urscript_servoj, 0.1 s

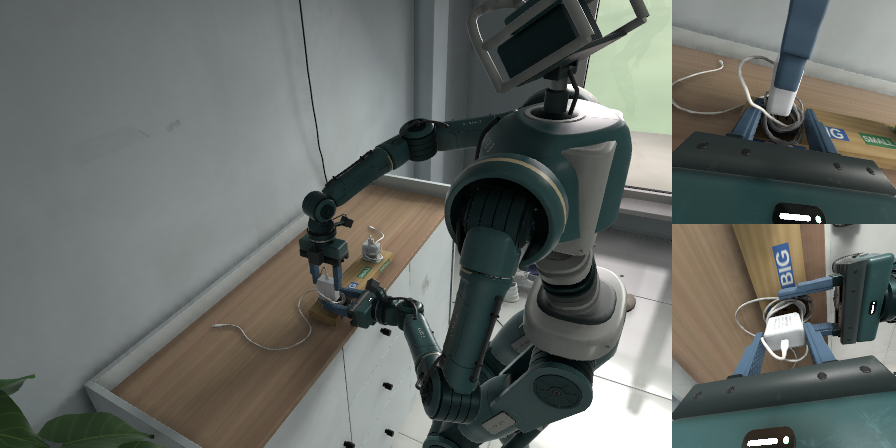R joints 84 -15 -108 52 96 -72 -24, 470 131 93, -1 2 -100, -100 -1 1, 53. L joints 2 26 -54 99 -73 -53 -81, 456 122 38, 99 0 -12, 0 -100 0, 56. Torso joints 401. Base. Camera -104 895 809, 49 -71 -50, -84 -53 -8
servoj([1.4589, -0.2608, -1.8879, 0.9093, 1.6785, -1.2632, -0.4151]) # right
rq_move(133) # right
servoj([0.0319, 0.4578, -0.9425, 1.7275, -1.2704, -0.9188, -1.4219]) # left
rq_move(124) # left
set_torso([0.401])
set_base([0.000, 0.000, 0.0000])

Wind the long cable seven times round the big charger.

servoj([1.4523, -0.2722, -1.8836, 0.8690, 1.6787, -1.2671, -0.4417]) # right
rq_move(153) # right
servoj([0.0313, 0.4577, -0.9428, 1.7278, -1.2712, -0.9196, -1.4221]) # left
rq_move(125) # left
